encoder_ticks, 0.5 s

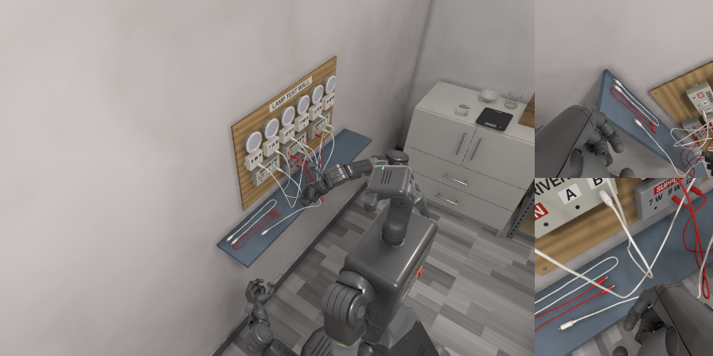R joints 65 58 -61 132 58 -82 134, 419 -149 1037, 19 69 -70, 63 -63 -46, 9, tips 18 29 107, 18 64 108, 6 43 74, -10 40 66, -21 39 60. L joints -20 19 28 130 91 -69 49, 313 203 1009, 7 -100 -6, -94 -9 32, 9, tips 18 -30 106, 17 -65 108, 6 -43 74, -10 -40 66, -21 -39 60. Torso joints 335. Base. Camera -172 703 2149, 49 -54 -68, -77 -64 -5
2786,2711,1354,3553,2710,1116,3577,9,18,29,107,18,64,108,6,43,74,-10,40,66,-21,39,60,1821,2264,2368,3530,3081,1258,2602,9,18,-30,106,17,-65,108,6,-43,74,-10,-40,66,-21,-39,60,335,0,0,2048

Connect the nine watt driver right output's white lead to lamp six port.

2791,2590,1236,3525,2523,1157,3314,10,18,30,107,18,64,108,6,43,74,-10,40,65,-21,39,59,1821,2265,2368,3530,3081,1258,2602,10,18,-29,106,17,-65,107,6,-43,74,-10,-40,66,-21,-39,60,335,0,0,2048
